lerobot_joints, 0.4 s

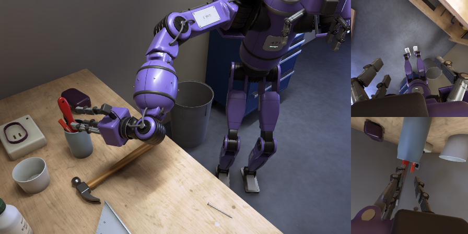R joints 111 68 -122 55 57 -97 -59, 597 -691 176, -31 -93 -21, 95 -31 -4, 31. L joints 142 57 -72 110 -55 98 -91, 413 -12 369, 0 0 -100, 0 -100 0, 128. Torso joints 438. Camera 1200 -358 739, -75 -5 -66, -7 100 0
{"right_j1.pos": 110.9, "right_j2.pos": 68.3, "right_j3.pos": -122.3, "right_j4.pos": 54.9, "right_j5.pos": 56.6, "right_j6.pos": -97.4, "right_j7.pos": -58.7, "right_grip.pos": 24, "left_j1.pos": 142.4, "left_j2.pos": 57.3, "left_j3.pos": -72.0, "left_j4.pos": 110.2, "left_j5.pos": -54.8, "left_j6.pos": 98.1, "left_j7.pos": -91.3, "left_grip.pos": 100, "t1.pos": 437.9}

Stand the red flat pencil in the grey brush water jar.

{"right_j1.pos": 115.9, "right_j2.pos": 66.9, "right_j3.pos": -120.6, "right_j4.pos": 58.4, "right_j5.pos": 56.3, "right_j6.pos": -104.8, "right_j7.pos": -59.7, "right_grip.pos": 48, "left_j1.pos": 142.4, "left_j2.pos": 57.3, "left_j3.pos": -72.0, "left_j4.pos": 110.2, "left_j5.pos": -54.9, "left_j6.pos": 98.1, "left_j7.pos": -91.2, "left_grip.pos": 100, "t1.pos": 438.0}
